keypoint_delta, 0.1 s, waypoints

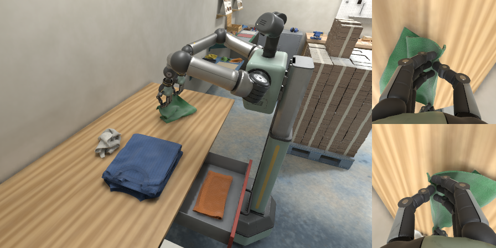R -53 673 1420, -22 97 10, 90 24 -37, 1, tips 0 -7 143, 23 4 144, 0 12 147, -23 4 144. L -130 674 1239, -21 97 9, -90 -23 38, 1, tips 0 7 143, 23 -4 144, 0 -12 147, -23 -4 144. Base. Camera 1635, 2 55 83, 100 -3 0

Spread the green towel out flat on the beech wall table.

R499500501504501497496499500t500509496i500500500m500491497r500500500 L500500500505501498497499502t500492497i500500500m500509497r500500500 B500500500
